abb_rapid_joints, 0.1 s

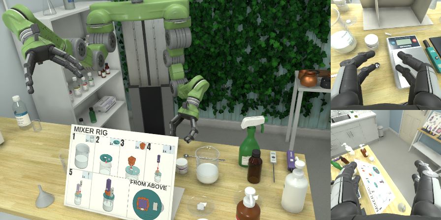R joints 8 72 40 18 76 -109 88, 781 -128 496, 58 58 -57, 71 -71 0, 126, tips 18 -74 147, 18 74 147, -18 74 147, -18 -74 147. L joints 21 -37 54 103 66 -102 84, 496 206 91, 66 -34 -67, -43 -90 4, 50, tips 18 33 146, 18 -33 147, -18 -33 147, -18 33 147. Torso joints 738. Base. Camera 1506 267 769, -88 -10 -47, -8 99 -7
T_ROB_R: MoveAbsJ [7.8,72.4,39.9,18.4,76.0,-109.3,88.2], vmax, fine, tool0;
T_ROB_R: g_MoveTo 126.1;
T_ROB_R: Set_thumb [18.4,-73.9,146.7];
T_ROB_R: Set_index [18.4,73.7,146.7];
T_ROB_R: Set_middle [-18.4,73.7,146.7];
T_ROB_R: Set_ring [-18.4,-73.7,146.7];
T_ROB_L: MoveAbsJ [21.0,-37.3,54.3,102.7,65.7,-101.8,84.0], vmax, fine, tool0;
T_ROB_L: g_MoveTo 49.7;
T_ROB_L: Set_thumb [18.4,33.2,146.2];
T_ROB_L: Set_index [18.4,-32.5,146.9];
T_ROB_L: Set_middle [-18.4,-32.5,146.9];
T_ROB_L: Set_ring [-18.4,32.5,146.9];
Set_torso [737.9];
Set_base [0.0,0.0,0.0];

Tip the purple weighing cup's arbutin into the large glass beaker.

T_ROB_R: MoveAbsJ [7.1,70.9,39.1,19.3,74.6,-107.4,86.7], vmax, fine, tool0;
T_ROB_R: Set_thumb [18.4,-73.8,146.7];
T_ROB_R: Set_index [18.4,73.6,146.7];
T_ROB_R: Set_middle [-18.4,73.6,146.7];
T_ROB_R: Set_ring [-18.4,-73.6,146.7];
T_ROB_L: MoveAbsJ [20.9,-37.1,54.3,102.6,65.6,-101.8,84.1], vmax, fine, tool0;
T_ROB_L: g_MoveTo 50.7;
T_ROB_L: Set_thumb [18.4,33.5,146.1];
T_ROB_L: Set_index [18.4,-32.9,147.0];
T_ROB_L: Set_middle [-18.4,-32.9,147.0];
T_ROB_L: Set_ring [-18.4,32.9,147.0];
Set_base [-0.1,0.1,0.0];
